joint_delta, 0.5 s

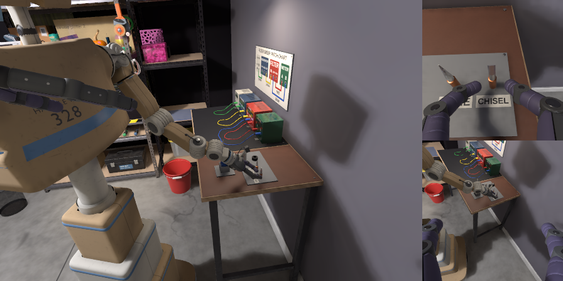R joints 85 70 -30 112 -83 41 165, 348 -257 1390, 26 80 -55, 97 -24 11, 126, tips 0 -74 146, 0 74 147. L joints 23 4 -26 52 25 -30 116, 576 302 871, 74 25 -63, 32 -95 0, 29, tips 0 24 146, 0 -22 146. Torso joints 665. Base. Camera 565 -479 1468, -21 85 -48, 98 20 -7

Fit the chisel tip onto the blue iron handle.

R500501501501501501501500 L543485509403478550520483t500490500i500507500 B500500500
